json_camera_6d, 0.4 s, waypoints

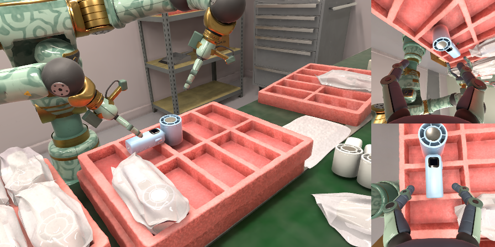R -115 11 580, 54 52 66, 60 32 -73, 54, tips 0 -33 97, 0 32 97. L 8 -96 607, -43 78 46, -14 44 -88, 70, tips 0 41 96, 0 -40 97. Camera 401, -9 -89 -45
{"right": {"position": [-0.115, 0.011, 0.580], "rotation": [0.595, -0.792, 0.138, 0.598, 0.321, -0.735], "gripper": 0.054, "thumb": [0.000, -0.033, 0.097], "index": [0.000, 0.032, 0.097]}, "left": {"position": [0.008, -0.096, 0.607], "rotation": [0.892, 0.446, 0.079, -0.144, 0.444, -0.885], "gripper": 0.070, "thumb": [0.000, 0.041, 0.096], "index": [0.000, -0.040, 0.097]}}

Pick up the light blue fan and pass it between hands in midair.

{"right": {"position": [-0.093, 0.031, 0.605], "rotation": [0.621, -0.777, 0.102, 0.591, 0.379, -0.712], "gripper": 0.048, "thumb": [0.000, -0.028, 0.097], "index": [0.000, 0.027, 0.097]}, "left": {"position": [0.008, -0.097, 0.607], "rotation": [0.891, 0.446, 0.080, -0.143, 0.444, -0.885], "gripper": 0.070, "thumb": [0.000, 0.041, 0.096], "index": [0.000, -0.040, 0.097]}}
